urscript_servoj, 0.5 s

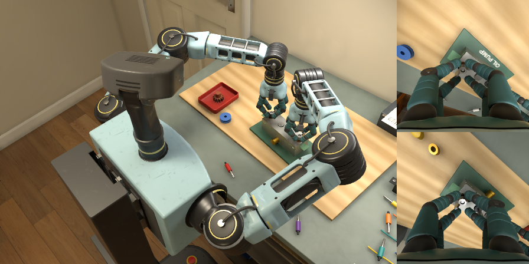R joints 112 19 -114 81 -67 78 112, 518 -68 105, 0 0 -100, -55 84 0, 5, tips 19 -11 131, 19 10 131, -19 11 131, -19 -11 131. L joints 104 19 -103 77 -75 85 -1, 529 63 105, 0 0 -100, 55 -84 0, 6, tips 18 11 131, 19 -11 131, -19 -12 131, -19 11 131. Torso joints 660. Base. Camera -168 -531 1033, 37 56 -75, 77 -63 -9
servoj([1.9564, 0.3324, -1.9835, 1.4205, -1.1658, 1.3598, 1.9585]) # right
rq_move(243) # right
set_thumb([0.019, -0.011, 0.131]) # right
set_index([0.019, 0.010, 0.131]) # right
set_middle([-0.019, 0.011, 0.131]) # right
set_ring([-0.019, -0.011, 0.131]) # right
servoj([1.8198, 0.3278, -1.8064, 1.3370, -1.3031, 1.4751, -0.0220]) # left
rq_move(241) # left
set_thumb([0.018, 0.011, 0.131]) # left
set_index([0.019, -0.011, 0.131]) # left
set_middle([-0.019, -0.012, 0.131]) # left
set_ring([-0.019, 0.011, 0.131]) # left
set_torso([0.660])
set_base([0.000, 0.000, 0.0000])

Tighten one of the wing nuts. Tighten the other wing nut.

servoj([2.0169, 0.3139, -2.0281, 1.4110, -1.0982, 1.3549, 2.6131]) # right
rq_move(239) # right
set_index([0.019, 0.012, 0.131]) # right
set_ring([-0.019, -0.011, 0.132]) # right
servoj([1.8189, 0.3346, -1.7619, 1.3363, -1.3189, 1.5128, -0.6940]) # left
rq_move(240) # left
set_middle([-0.019, -0.011, 0.131]) # left
set_base([0.000, 0.000, -0.0005])
